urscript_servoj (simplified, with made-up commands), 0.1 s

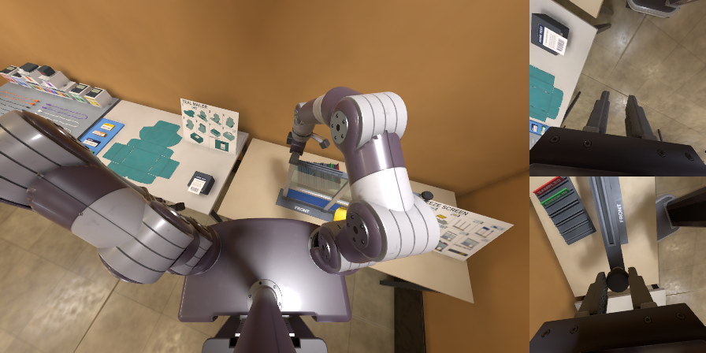R joints -9 3 53 80 0 45 -61, 426 -129 1229, -1 -1 -100, -94 33 0, 34. L joints 54 -9 47 133 67 -6 -31, 172 383 1183, 3 22 -98, -100 -1 -4, 28. Torso joints 979. Base. Head 0 62. Camera 6 1 1836, 47 0 -88, 0 -100 0
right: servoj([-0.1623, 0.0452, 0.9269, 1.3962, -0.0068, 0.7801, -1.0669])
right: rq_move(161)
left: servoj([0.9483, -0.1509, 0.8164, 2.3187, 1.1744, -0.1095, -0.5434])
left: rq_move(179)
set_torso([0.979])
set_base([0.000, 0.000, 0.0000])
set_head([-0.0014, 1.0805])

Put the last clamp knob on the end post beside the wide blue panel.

right: servoj([-0.1660, 0.0563, 0.9291, 1.3901, -0.0061, 0.7732, -1.0639])
right: rq_move(255)
set_head([0.0009, 1.0792])
